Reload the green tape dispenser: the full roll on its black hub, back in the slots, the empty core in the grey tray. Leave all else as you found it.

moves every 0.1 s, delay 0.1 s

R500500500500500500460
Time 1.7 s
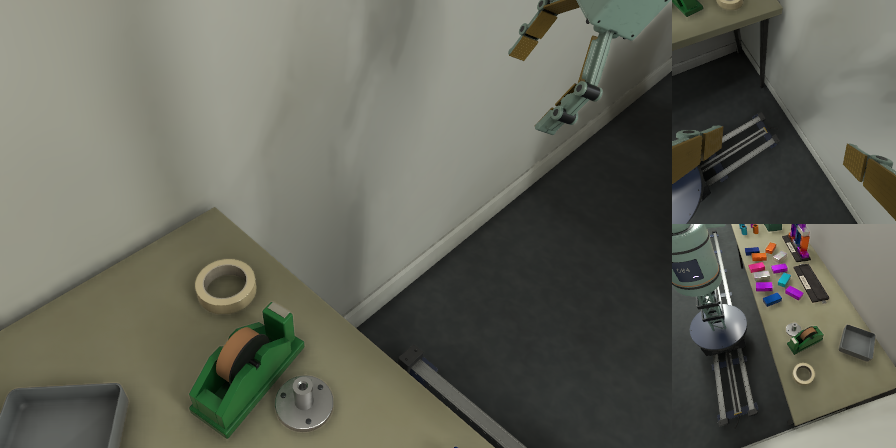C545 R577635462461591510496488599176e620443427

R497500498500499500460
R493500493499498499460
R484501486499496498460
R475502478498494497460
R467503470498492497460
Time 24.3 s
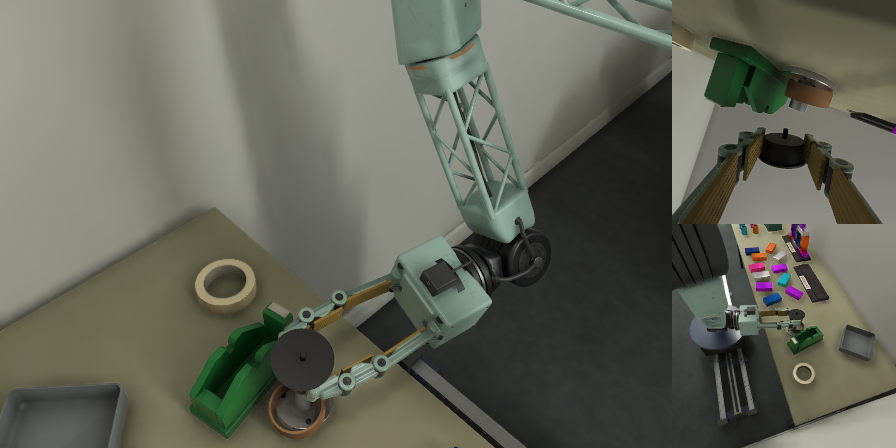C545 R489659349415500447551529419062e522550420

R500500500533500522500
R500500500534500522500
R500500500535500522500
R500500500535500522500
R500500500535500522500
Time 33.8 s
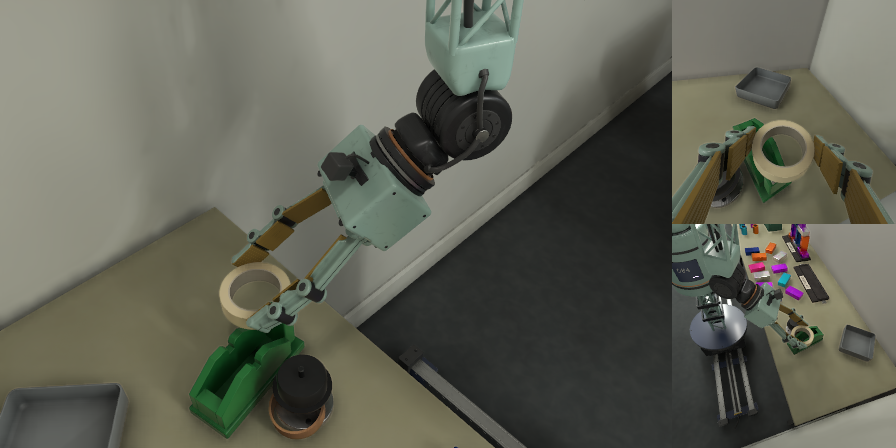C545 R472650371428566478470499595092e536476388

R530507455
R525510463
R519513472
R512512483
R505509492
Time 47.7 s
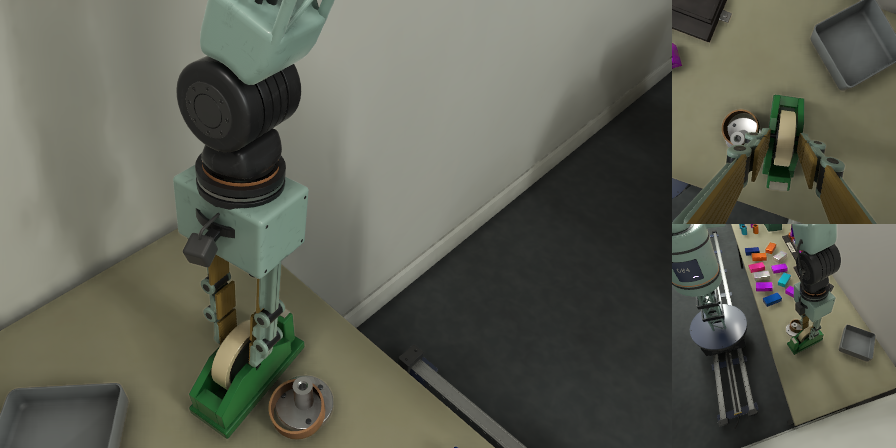C545 R467657357490599489417498556046e530469356

R500496500
R501492501
R503487500501502500500
R505484499503504501540
R509483496505506503540
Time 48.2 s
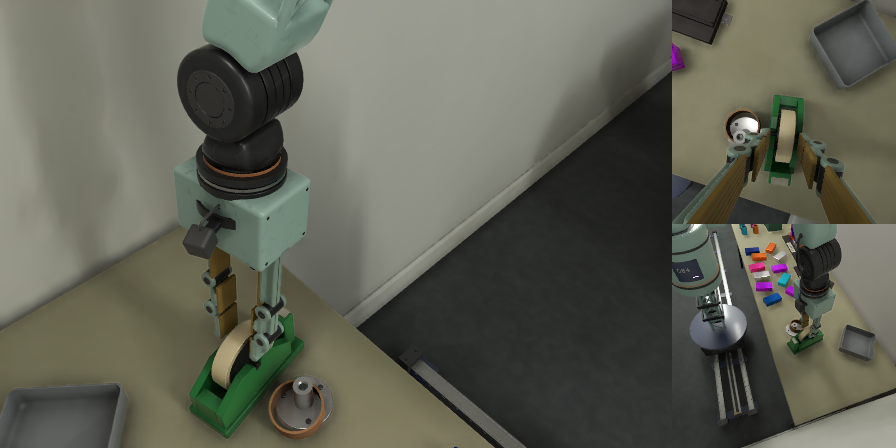C545 R468654357490599490418497558046e532467355

R512485494506508505540
R513490492505509507537
R513494493505509507500
R513497493504509508500
R513498490501509509500
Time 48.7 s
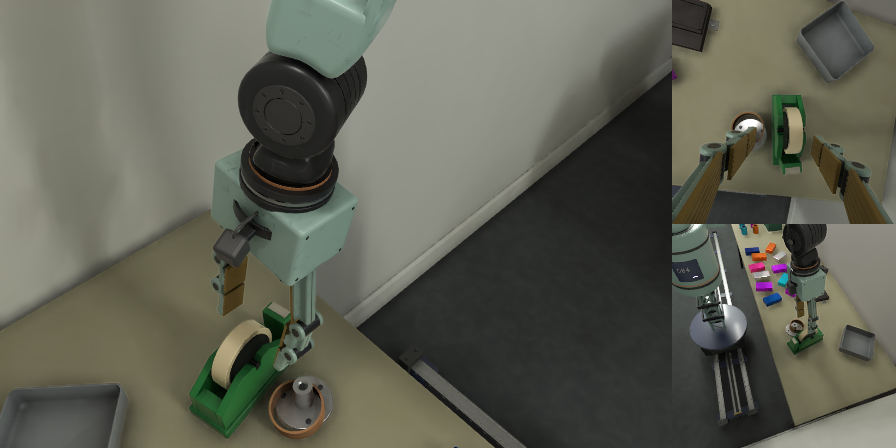C545 R474648354478598502429483568091e539457347

R515499488498509511500
R516502490495509512500
R515506489492509512500
R512512491489508511500
R510516493487507511500
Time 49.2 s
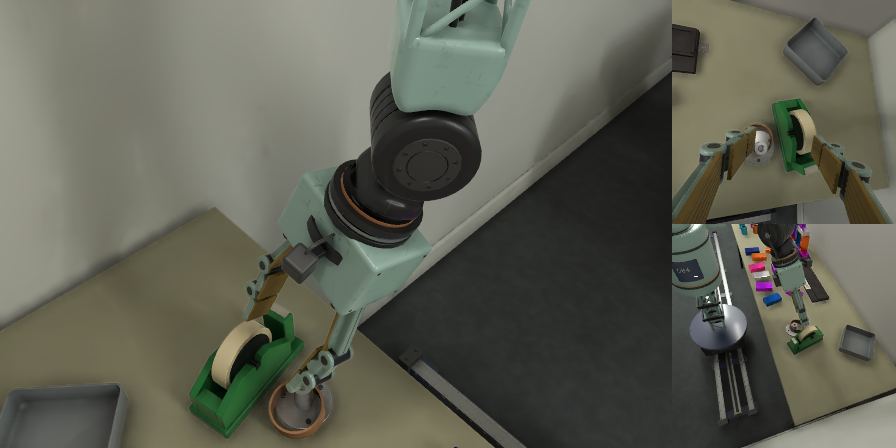C545 R482649349458591501447475581091e540455345

R509518495485506511500
R509519496485506511500
R508520497485506510500
R507520498484506510500
R506518499485505510500
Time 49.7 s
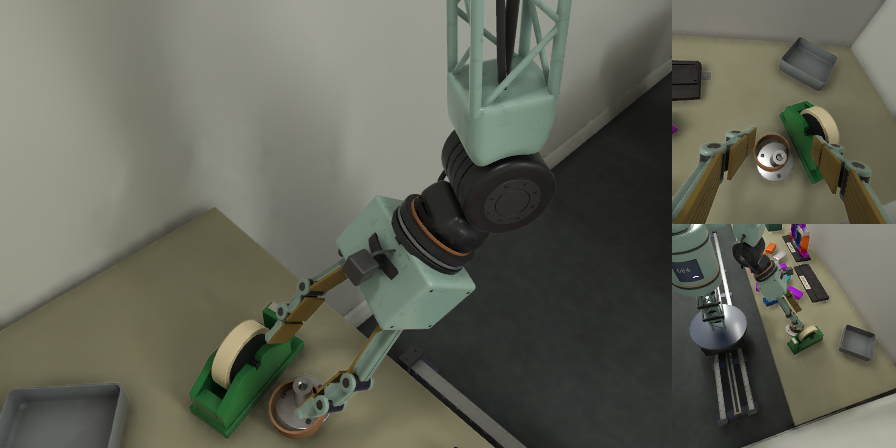C545 R486658345441579486461487591091e529471357

R506516499487504509500
R505512499490503506500
R503508501493502504500
R501504501496501503500
hold
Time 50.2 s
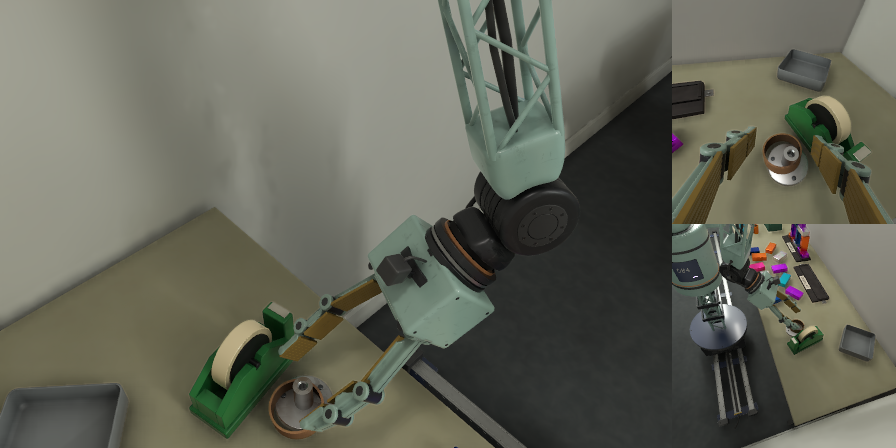C545 R489664344431569478469500595091e520490371

hold
hold
hold
hold
R498504500
R496508499
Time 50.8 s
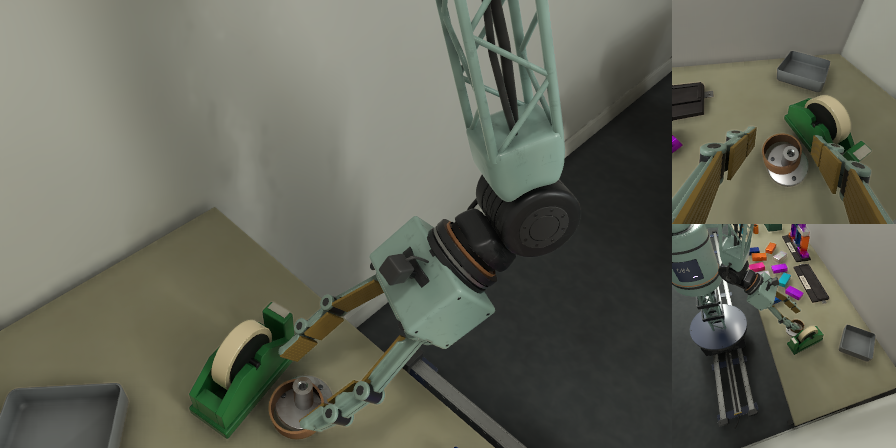C545 R489664345430568477469500595091e519492373

R495513499
R495515499
R495517499
R495517498
R497512499501500500500
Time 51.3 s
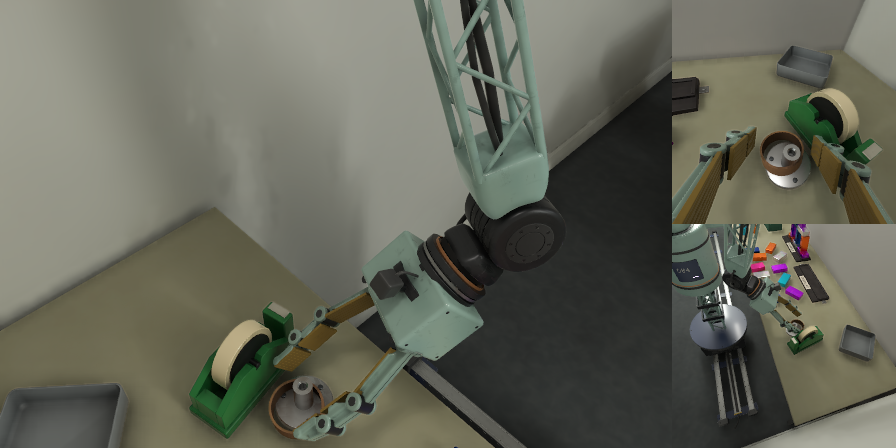C545 R487671344430568477469500595091e516499373

R500506500
R501503500
hold
hold
R500499500500500500478
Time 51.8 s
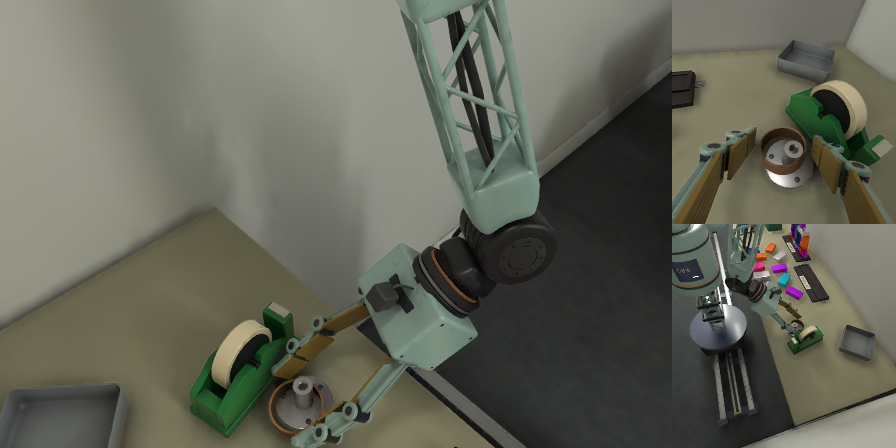C545 R486675344430568477469500595091e514503372

hold
hold
hold
hold
hold
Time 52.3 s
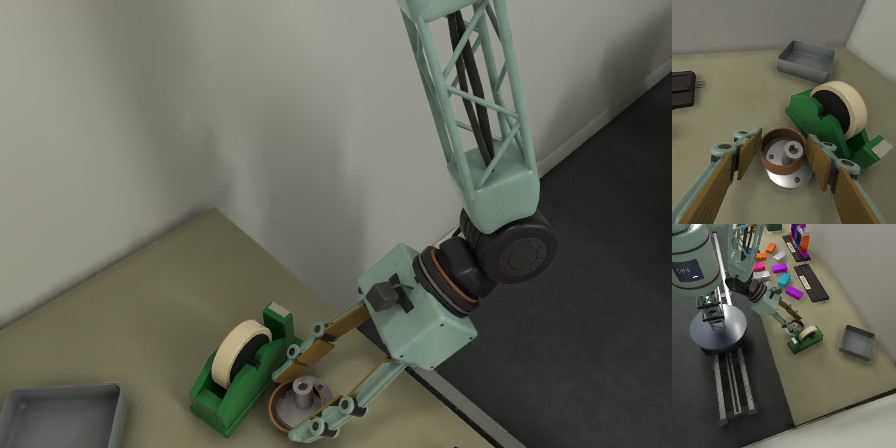C545 R486674344430568477469500595073e514503372

hold
hold
R500496500
R500490501
R501481503
R501473504500501500500
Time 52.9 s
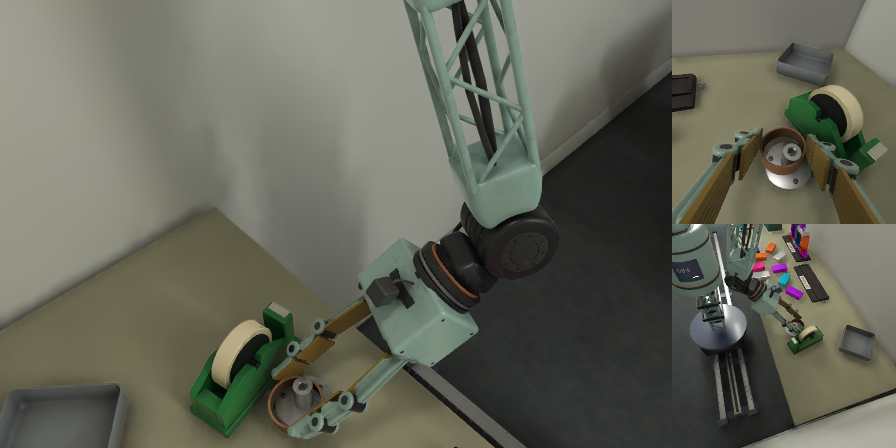C545 R486671344430568477469500595070e515501372

R498465504502502500500
R494460501504504500500
R488457497506508500500
R481457494507511500500
R472465492508514500500
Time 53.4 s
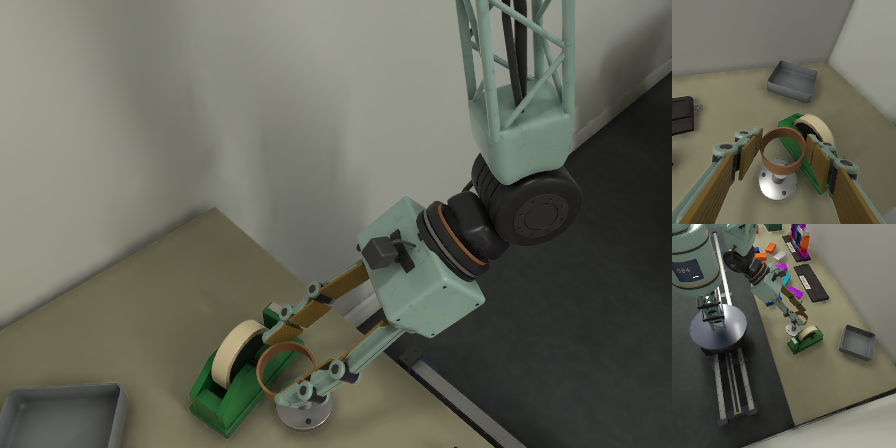C545 R483652345429569487476494597070e524480363

R465477492507516500500
R457493490506516500500
R451504489504517501500
R448511489502518501500
R447513489501518501500
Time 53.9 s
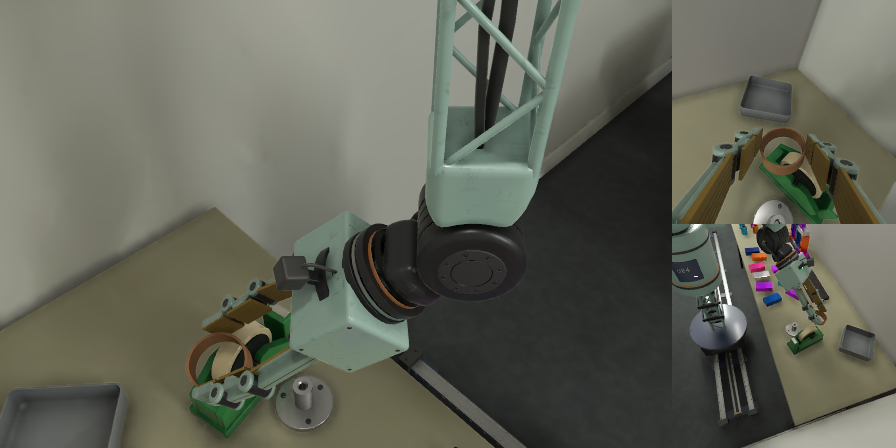C545 R462645341429569511503487599070e528468334

R447513489499517502500
R447514488498517503500
R447514489498517503500
R447515490498517503500
R447517491497516503500
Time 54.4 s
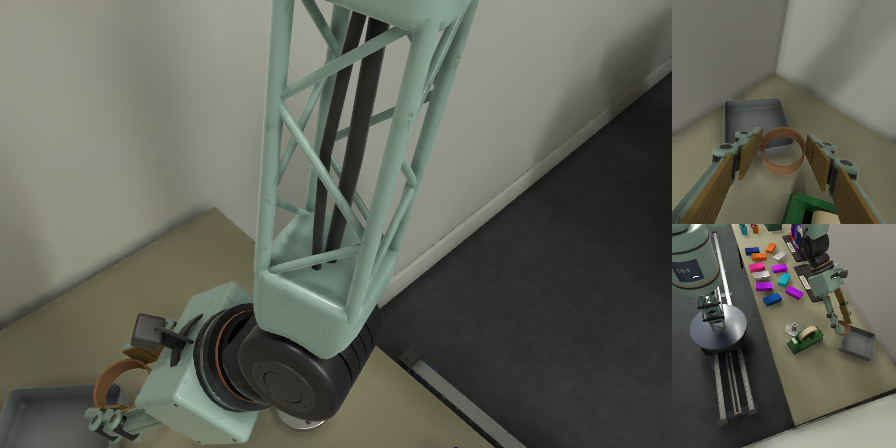C545 R437652336433569528530490595070e521479316

R448519491496516503500
R454518492496514503500
R460518494497512503500
R471515496497508503500
R481510497498505503500
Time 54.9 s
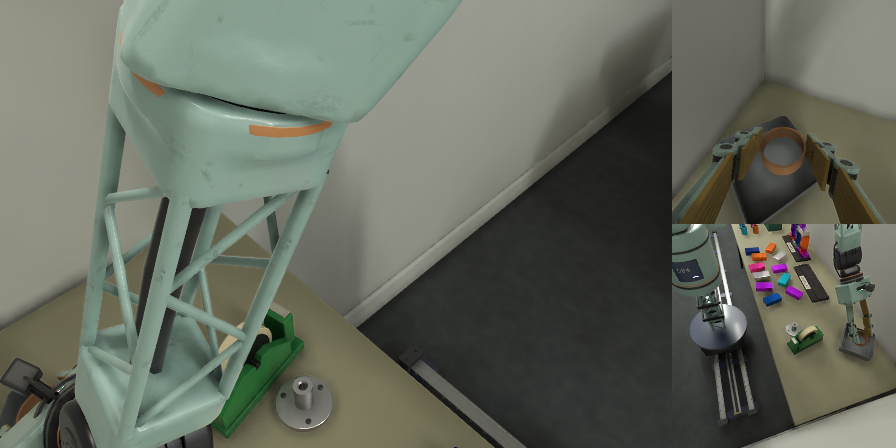C545 R410661333441569542557498582070e513496306

R492504499
hold
R500501500
hold
hold
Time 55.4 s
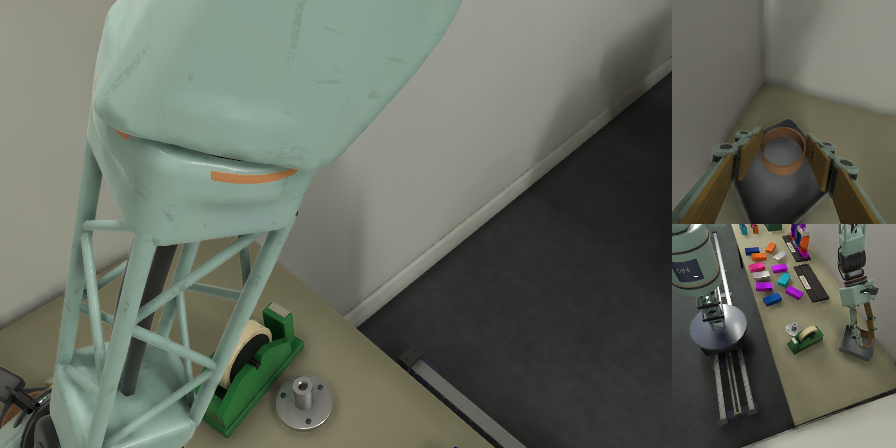C545 R407663332441568543559500581070e511501305

hold
R500501500499500502500
R500503501499500503500
R500505502498500505500
R500508502496500507500
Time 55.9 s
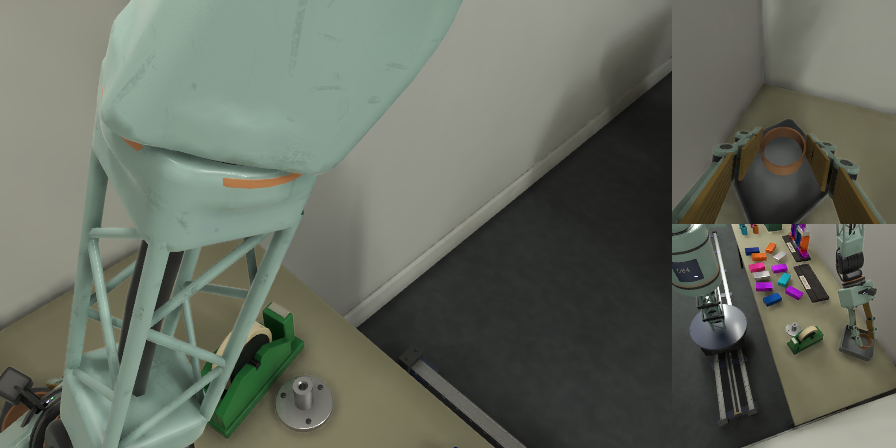C545 R407664332439567542559503581070e510501305

R501513501496500507500
R501517499497500505500
R500518499
R500517500
R500512500
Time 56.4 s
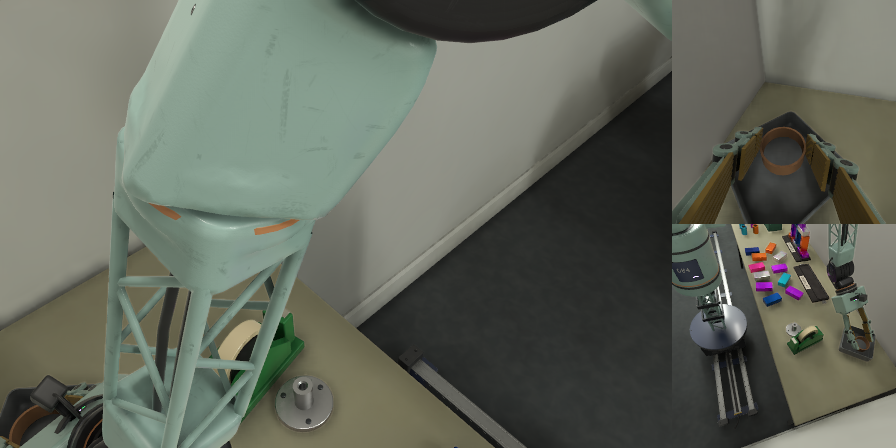C545 R407672333434564539559511580070e507508306

R500506500
hold
R500501500499500500508
hold
hold
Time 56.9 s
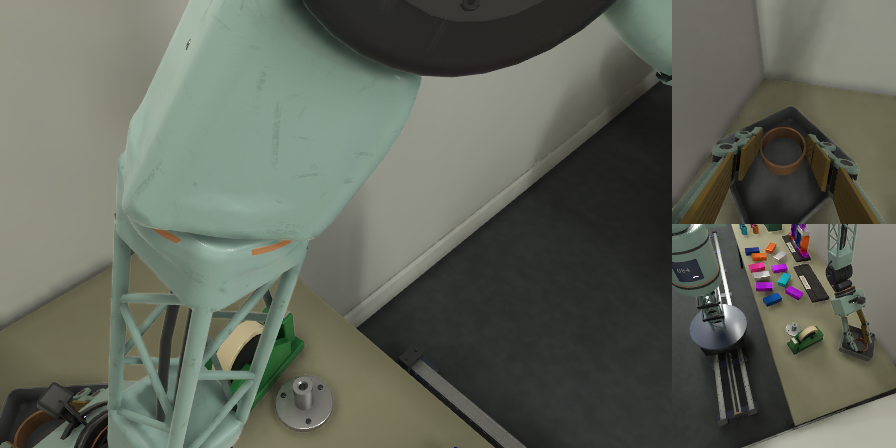C545 R407674333434564539559512580076e506511306

hold
hold
hold
R500496500
R500490500
R501480499
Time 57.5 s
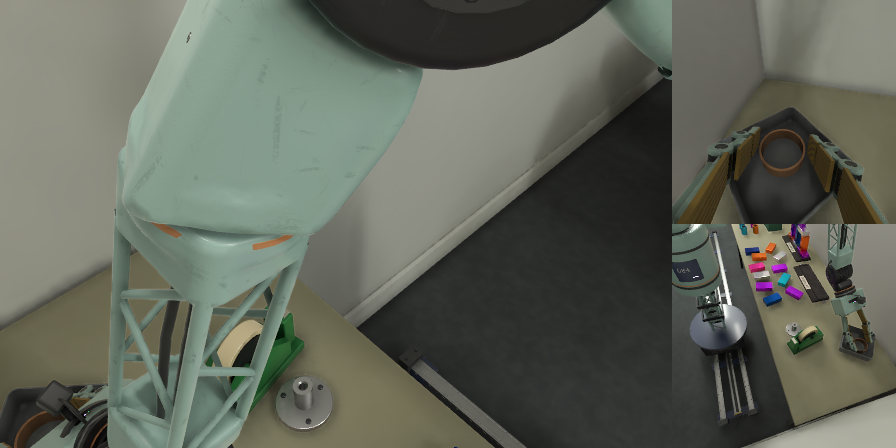C545 R407673333434564539558512580079e506510307

R503471498500500500540
R508463495500500500540
R512459493500500499540
R514459492501500499540
R515463492501501500540
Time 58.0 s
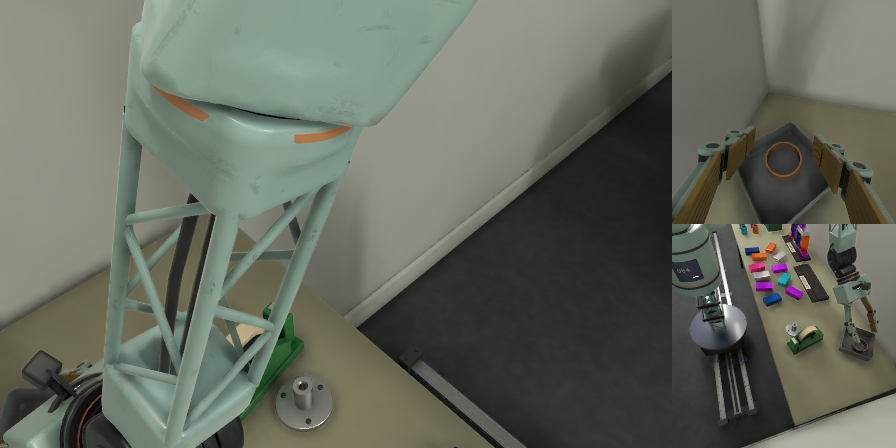C545 R411656330433564538558512581100e513496306

R512474494500501500528
R508484496
R503493499
hold
hold
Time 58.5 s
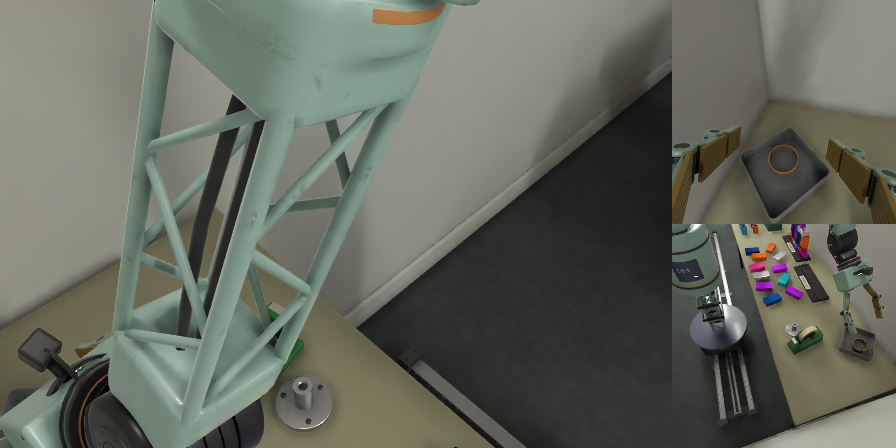C545 R415645328433564539558512580135e520484304

R500501500
hold
hold
hold
hold
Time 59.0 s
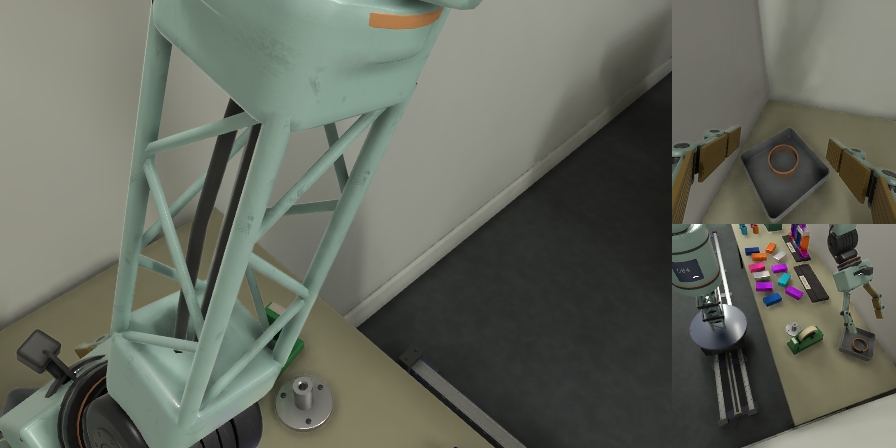C545 R415645328433564539558512580135e520484304

hold
hold
hold
hold
hold
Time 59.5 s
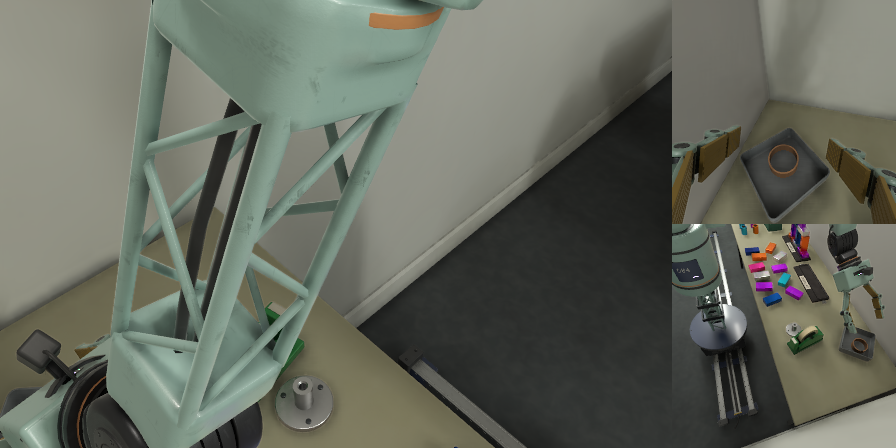C545 R415645328433564539558512580135e520484304

done
